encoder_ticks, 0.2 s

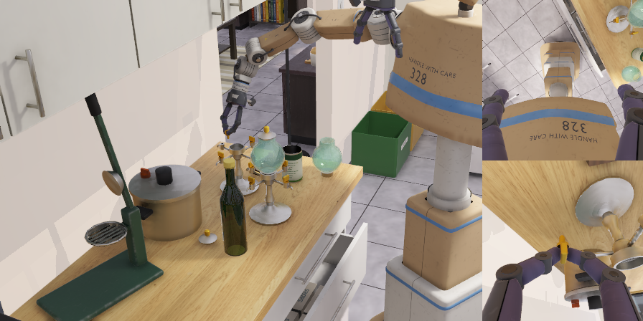R joints 64 79 -101 48 -29 37 -16, 362 -690 164, 49 15 -86, -12 99 10, 1, tips 0 -8 144, 0 9 145. L joints 165 -18 -130 67 -7 89 -45, 282 -43 606, 0 0 -100, 0 -100 0, 126, tips 0 75 146, 0 -74 147. Torso joints 756. Base. Camera 1338 1062 1082, -45 -77 -46, -85 53 -6
2772,2941,903,2590,1718,2470,1865,1,0,-8,144,0,9,145,3928,1843,567,2816,1966,3065,1535,126,0,75,146,0,-74,147,756,0,0,2048

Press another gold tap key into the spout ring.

2923,2886,840,2541,1581,2487,1754,0,0,19,127,0,-31,116,3929,1843,569,2816,1965,3065,1536,126,0,75,146,0,-74,147,756,0,0,2048
